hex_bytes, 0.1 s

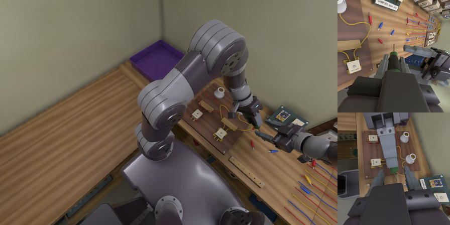R 405 550 224, -29 70 65, 71 -29 64, 56. L 376 553 257, 59 70 -40, 35 -67 -66, 30. Base. Camera 749, 0 88 48, 100 0 0

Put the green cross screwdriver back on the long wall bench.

7FC7FE86480080080066C800800800800800800C7C800800800
